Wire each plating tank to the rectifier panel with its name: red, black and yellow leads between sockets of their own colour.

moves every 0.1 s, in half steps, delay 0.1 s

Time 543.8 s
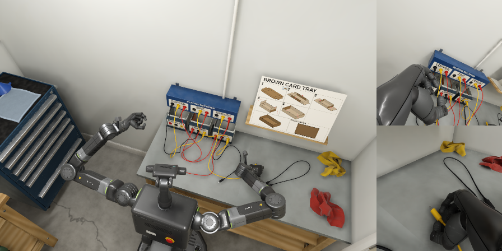C554 R596903456503587550600500494010t518529607i518565608m507543568r490542558l478540554e598832366 L434810476591542501502500400010t517471606i518435608m506457574r490460566l479461559e337836415

R500494497m500500505
R500486497r500500502l501499504
R499476499r500500502l500500502
R494470500
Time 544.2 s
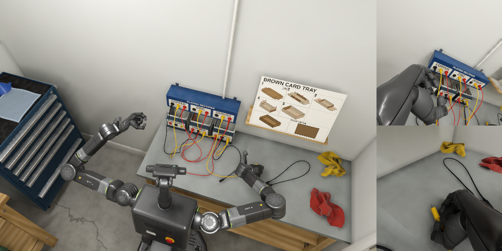C554 R596901455503587550600500494009t517530607i518565608m507543574r490541563l479539559e598832366 L434810476591542501502500400010t517471606i518435608m506457574r490460566l479461559e337836415

R487464501r500500502
R477460499
R473462500r500500502e495480507
R475470499
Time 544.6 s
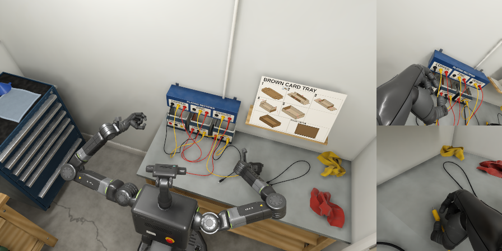C554 R593894455503586550600500494009t517530607i518565608m507543574r490541565l479539559e598830365 L434810476591542501502500400010t517471606i518435608m506457574r490460566l479461559e337836415

R483480499
hold
R499496499
hold
